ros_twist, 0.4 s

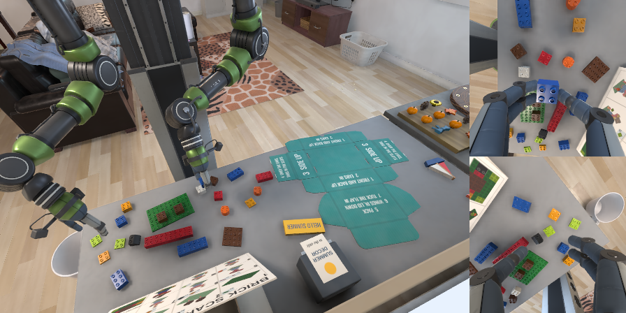R 365 -299 165, 0 0 -100, -57 -82 0, 63, tips 0 -40 145, 12 40 147, -12 40 147. L 292 36 150, 1 1 -100, 98 19 1, 26, tips 0 21 144, 12 -22 146, -12 -22 146. Base. Camera 762 44 735, -67 15 -73, 28 96 -6

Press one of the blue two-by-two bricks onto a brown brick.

right_twist: {linear: {x: 0.001, y: 0.001, z: 0.000}, angular: {x: 0.00, y: 0.00, z: 0.00}}
right_gripper: {position: 0.063}
right_thumb: {thumb_x: 0.000, thumb_y: 0.000, thumb_z: 0.000}
right_index: {index_x: 0.000, index_y: 0.000, index_z: 0.000}
right_middle: {middle_x: 0.000, middle_y: 0.000, middle_z: 0.000}
left_twist: {linear: {x: 0.001, y: 0.001, z: 0.000}, angular: {x: 0.00, y: 0.00, z: 0.00}}
left_gripper: {position: 0.011}
left_thumb: {thumb_x: 0.000, thumb_y: 0.000, thumb_z: 0.000}
left_index: {index_x: 0.000, index_y: 0.000, index_z: 0.000}
left_middle: {middle_x: 0.000, middle_y: 0.000, middle_z: 0.000}
cmd_vel: {linear: {x: 0.016, y: -0.111}, angular: {z: 0.033}}
